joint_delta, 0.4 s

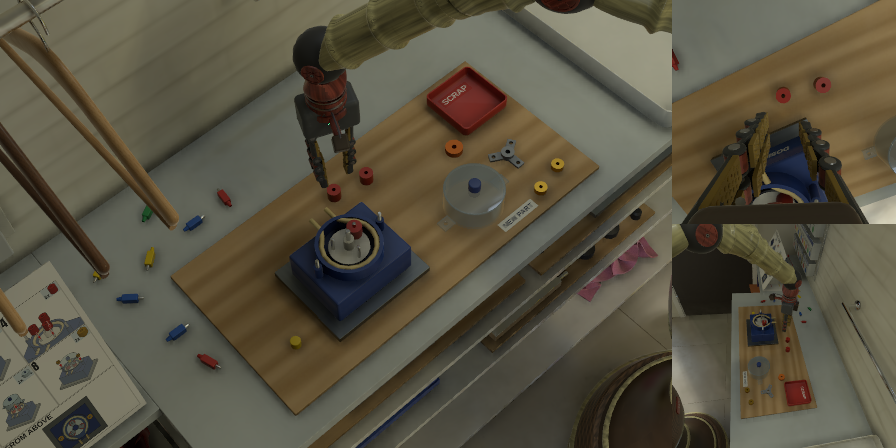R joints -22 52 20 61 0 47 54, 718 271 132, 0 0 -100, -53 -85 0, 35. Torso joints 327. Camera -20 1000 1563, 39 -38 -84, -76 -64 -7

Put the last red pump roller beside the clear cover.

R466429517561499497718500
